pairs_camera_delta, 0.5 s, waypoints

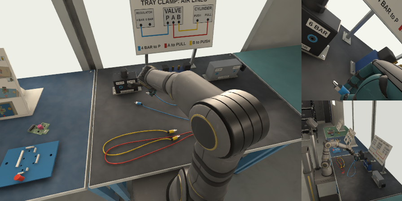R 8 -38 697, 0 65 76, 25 -73 63, 6, tips 12 28 105, 18 48 106, 3 46 105. Base. Head -12 49. Camera 555, 0 -66 -75

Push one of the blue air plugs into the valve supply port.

position x=+80 y=-16 z=+3 rotation rx=-1.0 ry=+14.7 rz=+16.1 grip=-6 thumb thumb_x=+2 thumb_y=+17 thumb_z=-6 index index_x=-1 index_y=-13 index_z=-5 middle middle_x=+0 middle_y=-4 middle_z=-2 | base forward=+0 left=+0 turn_left=+0.0
